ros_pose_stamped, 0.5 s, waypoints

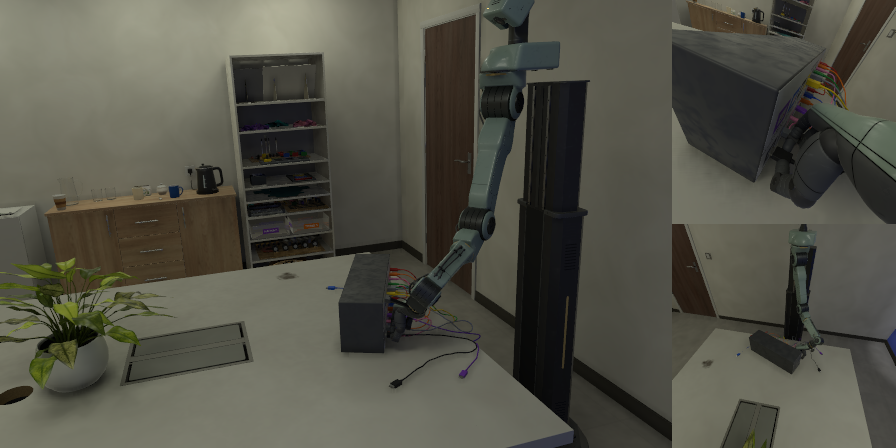R 517 154 788, 32 -10 -94, -24 -97 3, 7, tips 23 37 128, 24 71 131, 8 54 76, -14 52 67. Base. Camera 928 1598 1574, -16 -95 -26, -98 18 -5
pose: {position: {x: 0.5171, y: 0.1537, z: 0.7876}, orientation: {x: 0.979, y: -0.115, z: 0.165, w: 0.034}}
gripper: {position: 0.0065}
thumb: {thumb_x: 0.0228, thumb_y: 0.0371, thumb_z: 0.1282}
index: {index_x: 0.0241, index_y: 0.0711, index_z: 0.1305}
middle: {middle_x: 0.0081, middle_y: 0.0544, middle_z: 0.0756}
ring: {ring_x: -0.0142, ring_y: 0.0521, ring_z: 0.0673}
base: {forward: 0.0000, left: 0.0000, turn_left: 0.000}

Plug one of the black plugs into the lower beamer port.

pose: {position: {x: 0.5240, y: 0.1521, z: 0.7879}, orientation: {x: 0.978, y: -0.122, z: 0.168, w: 0.028}}
gripper: {position: 0.0000}
thumb: {thumb_x: 0.0251, thumb_y: 0.0501, thumb_z: 0.1224}
index: {index_x: 0.0263, index_y: 0.0592, index_z: 0.1237}
middle: {middle_x: 0.0081, middle_y: 0.0544, middle_z: 0.0755}
ring: {ring_x: -0.0142, ring_y: 0.0522, ring_z: 0.0673}
base: {forward: 0.0001, left: 0.0000, turn_left: 0.000}
